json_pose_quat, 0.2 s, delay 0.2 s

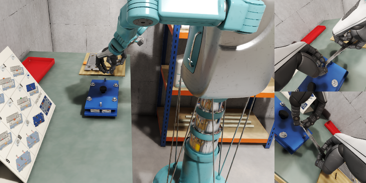R 437 -166 95, 0 0 -100, 100 6 0, 0, tips 17 40 106, 20 50 107, 7 45 63. L 468 -57 123, -8 -19 -98, -91 42 -1, 16, tips 15 -30 125, 23 -62 125, 7 -61 125. Base. Camera 398 1046 635, -5 -87 -49, -100 3 5
{"right": {"position": [0.437, -0.166, 0.095], "rotation": [0.001, 0.685, 0.728, 0.001], "gripper": 0.000, "thumb": [0.017, 0.040, 0.106], "index": [0.020, 0.050, 0.107], "middle": [0.007, 0.045, 0.063]}, "left": {"position": [0.468, -0.057, 0.123], "rotation": [0.087, 0.537, -0.837, 0.059], "gripper": 0.016, "thumb": [0.015, -0.030, 0.125], "index": [0.023, -0.062, 0.125], "middle": [0.007, -0.061, 0.125]}, "base": [0.000, 0.000, 0.000]}

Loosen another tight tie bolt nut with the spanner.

{"right": {"position": [0.438, -0.165, 0.095], "rotation": [0.000, 0.685, 0.728, 0.000], "thumb": [0.019, 0.047, 0.102], "index": [0.021, 0.044, 0.103]}, "left": {"position": [0.470, -0.057, 0.123], "rotation": [0.088, 0.537, -0.837, 0.059], "gripper": 0.014, "thumb": [0.015, -0.032, 0.124], "index": [0.024, -0.061, 0.125], "middle": [0.007, -0.059, 0.125]}, "base": [0.002, 0.000, 0.002]}
